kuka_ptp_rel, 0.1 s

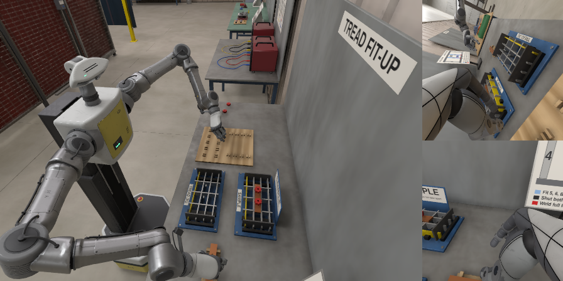R joints 52 89 -67 104 87 -24 49, 664 -445 129, 8 49 -87, 99 -15 1, 24, tips 14 23 134, 17 79 135, 7 47 80, -11 43 72. L joints 94 76 -119 119 21 2 25, 619 183 151, 53 -11 -84, 3 99 -11, 6, tips 16 -35 135, 17 -66 135, 6 -47 80, -11 -44 71. Torso joints 747. Base. Camera 730 -753 959, -14 74 -66, 99 17 -3

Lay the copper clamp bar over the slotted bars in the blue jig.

R: PTP_REL {A1 -0.56, A2 -0.69, A3 0.15, A4 -0.24, A5 1.63, A6 -0.37, A7 -3.94}
R: GRIP(24.0)
L: GRIP(5.5)
